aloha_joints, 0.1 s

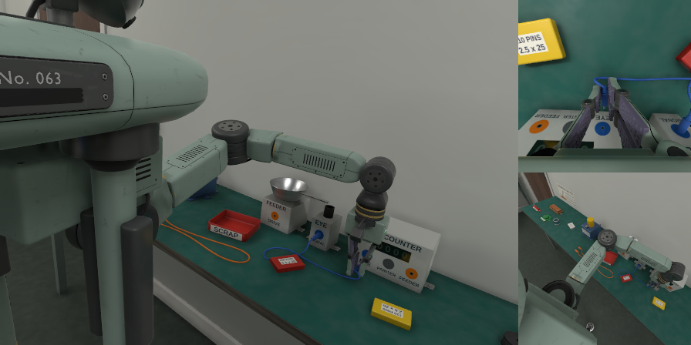R joints 0 106 91 96 78 87 97, 585 -402 38, 5 -1 -100, 22 98 0, 10. Torso joints 575. Base. Camera -141 -387 472, 89 33 -31, 38 -92 11
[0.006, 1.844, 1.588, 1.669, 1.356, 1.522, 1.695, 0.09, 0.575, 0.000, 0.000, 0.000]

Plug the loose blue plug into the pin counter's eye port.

[-0.009, 1.884, 1.587, 1.736, 1.429, 1.488, 1.667, 0.00, 0.575, 0.000, 0.000, 0.000]
